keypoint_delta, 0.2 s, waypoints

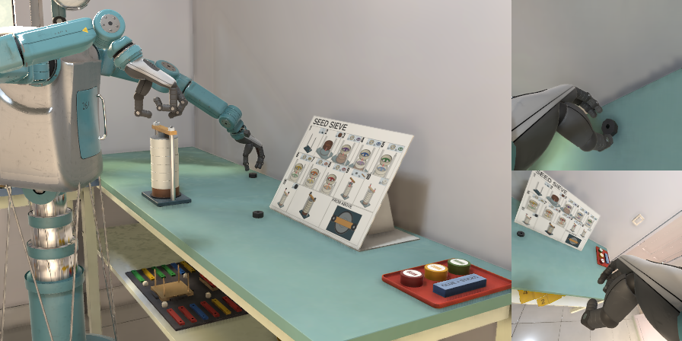R -210 174 1319, 0 100 0, 100 0 -1, 21, tips 16 21 106, 17 72 107, 6 44 74. L -10 470 2237, 0 100 -1, -67 -1 -74, 45, tips 15 -17 124, 24 -76 125, 6 -77 125. Base. Camera 1273, 0 21 98, 100 0 0

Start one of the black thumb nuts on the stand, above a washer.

R500500500496500501505500500t500499501i499500500m500500500 L500518500513500514487500486t500489500i500511500m500511500 B500500500
